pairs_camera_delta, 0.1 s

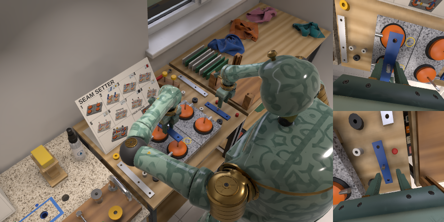R 296 -42 1418, -2 65 76, 71 -53 47, 42. L 7 78 1196, -3 66 75, 70 -52 49, 29. Base. Camera 1123, 2 -64 -77

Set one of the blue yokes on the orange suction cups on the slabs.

R: position x=+0 y=+0 z=+0 | L: position x=+1 y=+5 z=+3 rotation rx=-0.2 ry=+0.0 rz=-0.3 grip=-8 | base forward=+0 left=+0 turn_left=+0.0
